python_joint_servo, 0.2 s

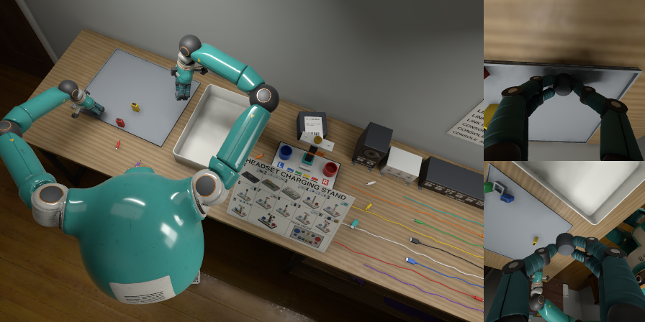R joints 116 69 -83 95 -58 84 41, 478 -157 303, -6 24 -97, -98 -18 2, 20, tips 0 -19 144, 12 20 146, -12 18 146. L joints 87 56 -85 76 -90 56 97, 610 234 30, 21 -13 -97, 53 85 0, 26, tips 0 22 145, 12 -21 146, -12 -22 146. Torso joints 457. Base. Camera -358 -220 1492, 41 -10 -91, -13 -99 6
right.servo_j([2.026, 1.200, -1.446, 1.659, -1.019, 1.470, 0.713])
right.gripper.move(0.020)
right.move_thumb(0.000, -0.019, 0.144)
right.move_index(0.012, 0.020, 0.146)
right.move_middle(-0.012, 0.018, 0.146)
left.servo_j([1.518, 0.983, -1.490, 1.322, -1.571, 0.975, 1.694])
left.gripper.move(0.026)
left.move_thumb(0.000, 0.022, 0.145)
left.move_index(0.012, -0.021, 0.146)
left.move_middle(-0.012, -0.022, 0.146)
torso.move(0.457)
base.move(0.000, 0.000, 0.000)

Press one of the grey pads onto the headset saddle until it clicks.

right.gripper.move(0.006)
right.move_thumb(0.000, 0.006, 0.131)
right.move_index(0.012, -0.002, 0.137)
right.move_middle(-0.012, -0.002, 0.138)
left.gripper.move(0.007)
left.move_thumb(0.000, -0.006, 0.131)
left.move_index(0.012, 0.002, 0.137)
left.move_middle(-0.012, 0.001, 0.137)
